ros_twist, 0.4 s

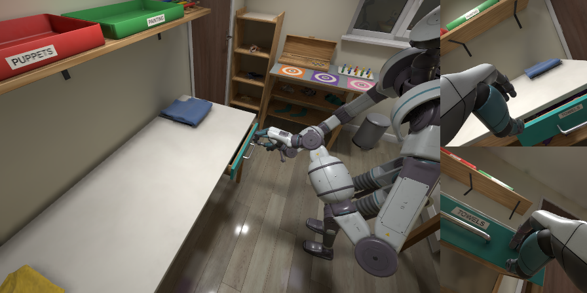R 677 -125 707, 96 10 -25, 25 -2 97, 26, tips 21 35 153, 30 81 155, 6 80 155. L 588 174 944, 49 -12 -86, -87 0 -50, 56, tips 21 -20 153, 30 -96 155, 6 -97 155. Base. Camera 496 993 1649, 27 -68 -68, -91 -41 4

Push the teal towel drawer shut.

right_twist: {linear: {x: 0.062, y: 0.001, z: 0.001}, angular: {x: 0.00, y: 0.00, z: 0.00}}
right_gripper: {position: 0.028}
right_thumb: {thumb_x: 0.000, thumb_y: 0.000, thumb_z: 0.000}
right_index: {index_x: 0.000, index_y: 0.000, index_z: 0.000}
right_middle: {middle_x: 0.000, middle_y: 0.003, middle_z: -0.002}
left_twist: {linear: {x: 0.000, y: 0.000, z: 0.000}, angular: {x: 0.00, y: 0.00, z: 0.00}}
left_gripper: {position: 0.056}
left_thumb: {thumb_x: 0.000, thumb_y: 0.000, thumb_z: 0.000}
left_index: {index_x: 0.000, index_y: 0.000, index_z: 0.000}
left_middle: {middle_x: 0.000, middle_y: 0.000, middle_z: 0.000}
cmd_vel: {linear: {x: 0.000, y: 0.000}, angular: {z: 0.000}}
